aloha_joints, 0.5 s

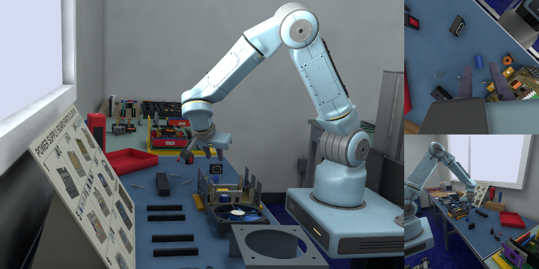R joints -25 32 -33 114 -31 65 111, 451 -84 93, -32 -43 -85, -80 60 0, 30. Torso joints 458. Base. Camera 693 1067 411, -18 -96 -21, -98 17 6
[-0.430, 0.556, -0.576, 1.998, -0.539, 1.139, 1.940, 0.41, 0.458, 0.000, 0.000, 0.000]

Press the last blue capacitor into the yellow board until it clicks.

[-0.408, 0.645, -0.551, 2.025, -0.472, 1.008, 1.999, 0.41, 0.458, 0.000, 0.000, 0.000]
